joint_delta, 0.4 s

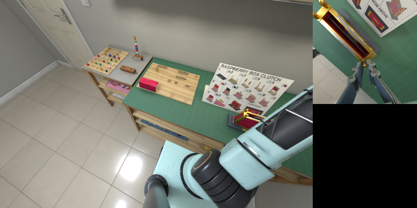R joints 27 49 -29 78 26 60 57, 452 -416 159, 1 1 -100, 88 -48 0, 13. Torso joints 400. Base. Camera -17 162 721, 47 21 -85, 40 -91 0

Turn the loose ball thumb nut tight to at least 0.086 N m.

R437532388501597530987487 B500500500
